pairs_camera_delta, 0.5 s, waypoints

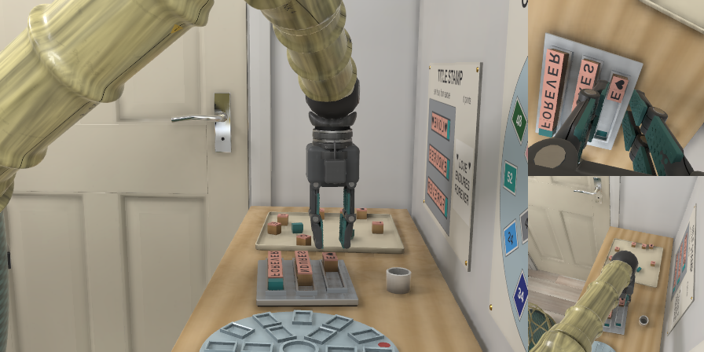R 111 95 980, 1 98 18, 100 -1 0, 30. Camera 1150, -1 -98 -18

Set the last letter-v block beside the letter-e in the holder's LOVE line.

position x=+7 y=-41 z=+182 rotation rx=-0.1 ry=+1.9 rz=+0.5
